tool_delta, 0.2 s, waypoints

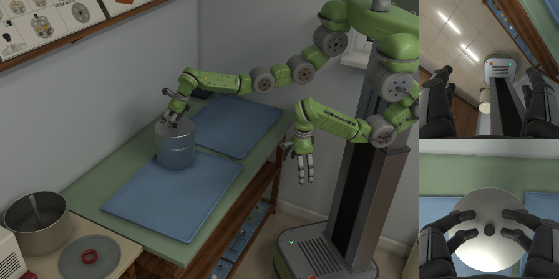R -167 963 1565, -37 91 16, 41 1 91, 40, tips 18 -28 131, 18 28 131, -18 28 131, -18 -28 131. L 337 949 1212, 0 100 0, -27 0 96, 126, tips 18 74 147, 18 -74 147, -18 -74 147, -18 74 147. Base. Camera 1177, 0 56 83, 100 -1 0

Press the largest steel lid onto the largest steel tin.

R507501479500500500505t500498500i500503500m500503500r500497500 L500500500 B500500500
